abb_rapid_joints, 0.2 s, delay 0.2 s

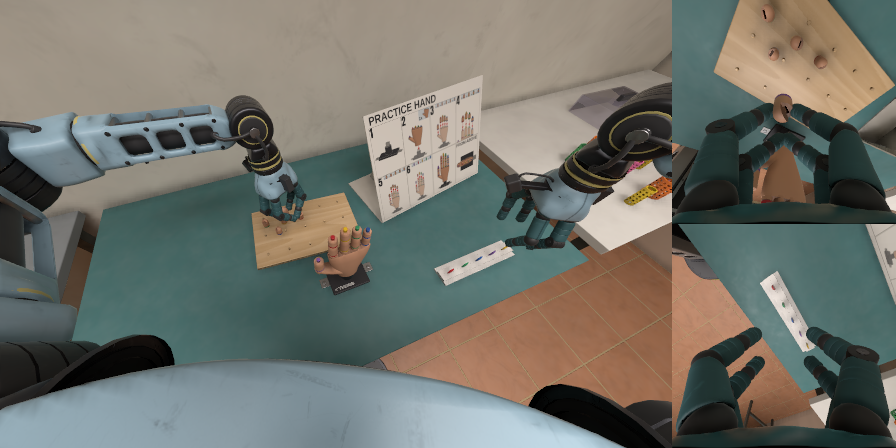R joints 116 79 -107 122 -82 94 -135, 390 -318 201, 0 0 -100, 100 -4 0, 45, tips 19 -31 131, 19 31 131, -19 31 131, -19 -31 131. L joints 97 50 -101 110 -79 79 26, 430 150 136, -9 -15 -98, 85 -53 0, 13, tips 19 13 130, 19 -16 131, -19 -5 130, -19 5 130. Torso joints 659. Base. Camera 124 7 566, 55 6 -83, 10 -99 0
T_ROB_R: MoveAbsJ [116.2,79.2,-107.4,121.8,-81.7,94.5,-135.3], vmax, fine, tool0;
T_ROB_R: g_MoveTo 45.4;
T_ROB_R: Set_thumb [18.8,-30.5,130.7];
T_ROB_R: Set_index [18.6,31.1,131.0];
T_ROB_R: Set_middle [-18.6,31.1,131.2];
T_ROB_R: Set_ring [-18.6,-30.8,131.1];
T_ROB_L: MoveAbsJ [97.2,50.1,-100.6,109.7,-78.6,78.8,26.0], vmax, fine, tool0;
T_ROB_L: g_MoveTo 12.9;
T_ROB_L: Set_thumb [18.6,13.3,129.9];
T_ROB_L: Set_index [18.6,-15.8,130.8];
T_ROB_L: Set_middle [-18.6,-4.8,129.6];
T_ROB_L: Set_ring [-18.6,4.6,129.7];
Set_torso [658.7];
Set_base [0.0,0.0,0.0];

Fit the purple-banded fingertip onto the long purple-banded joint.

T_ROB_R: Set_thumb [18.7,-31.2,130.5];
T_ROB_R: Set_index [18.6,31.7,131.2];
T_ROB_R: Set_middle [-18.6,31.7,131.2];
T_ROB_R: Set_ring [-18.6,-31.2,131.0];
T_ROB_L: MoveAbsJ [97.3,47.7,-97.7,112.4,-76.0,86.1,-1.3], vmax, fine, tool0;
T_ROB_L: g_MoveTo 0.0;
T_ROB_L: Set_thumb [18.6,-9.8,117.5];
T_ROB_L: Set_index [18.6,22.2,105.8];
T_ROB_L: Set_middle [-18.6,28.1,104.6];
T_ROB_L: Set_ring [-18.6,-28.4,103.7];
Set_base [0.0,-0.1,0.0];
